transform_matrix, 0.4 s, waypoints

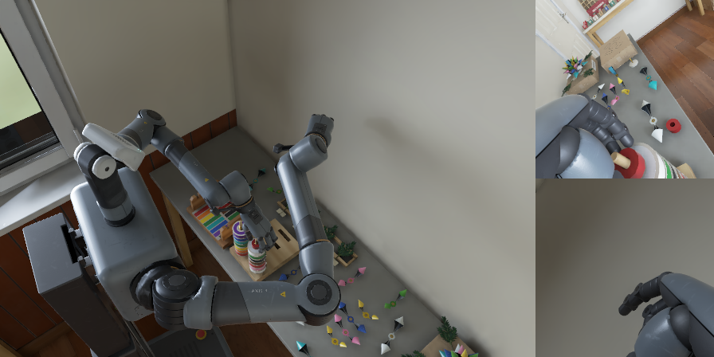R 630 78 517, 33 30 -90, 65 62 44, 48, tips 17 2 124, 27 90 125, 6 44 75, -13 40 66. L 393 22 197, 0 1 -100, -30 95 1, 40, tips 17 -19 124, 26 -74 125, 6 -75 125, -15 -74 121. Camera 68 -662 1479, 29 55 -78, 88 -48 -1
right matrix: -0.689 0.646 0.329 0.630 0.725 0.622 0.296 0.078 -0.014 0.443 -0.897 0.517; gripper: 0.048; thumb: 0.017 0.002 0.124; index: 0.027 0.090 0.125; middle: 0.006 0.044 0.075; ring: -0.013 0.040 0.066
left matrix: -0.953 -0.303 -0.004 0.393 -0.303 0.953 0.009 0.022 0.001 0.009 -1.000 0.197; gripper: 0.040; thumb: 0.017 -0.019 0.124; index: 0.026 -0.074 0.125; middle: 0.006 -0.075 0.125; ring: -0.015 -0.074 0.121

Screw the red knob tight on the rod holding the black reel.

right matrix: -0.688 0.646 0.330 0.630 0.726 0.621 0.295 0.078 -0.014 0.443 -0.896 0.518; index: 0.028 0.091 0.125; ring: -0.013 0.040 0.067
left matrix: -0.360 -0.933 -0.001 0.394 -0.933 0.360 0.003 0.021 -0.003 0.002 -1.000 0.199; gripper: 0.039; index: 0.026 -0.075 0.125; middle: 0.006 -0.076 0.125
